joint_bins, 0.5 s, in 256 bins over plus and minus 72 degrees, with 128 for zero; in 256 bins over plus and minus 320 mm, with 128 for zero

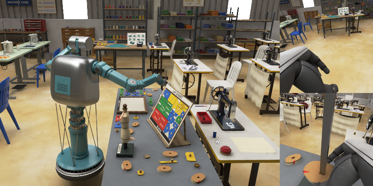R joints 19 64 6 74 54 -48 58, 547 -648 102, 51 28 -82, 48 -87 0, 34, tips 15 12 124, 15 76 125, 6 46 63. L joints 51 63 -13 123 47 -94 91, 538 371 283, 45 -34 -82, -64 -76 -3, 18, tips 15 -24 124, 15 -70 125, 7 -43 74. Torso joints 258. Base. Camera -1559 -1513 854, 83 45 -33, 48 -88 1

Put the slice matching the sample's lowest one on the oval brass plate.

128 128 128 128 128 128 128 116 128 125 128 128 132 128 128 128 130 128 128 128 128 128 128 128 47 128 128 128 128 128 128 128 128 128 128 128 128 128
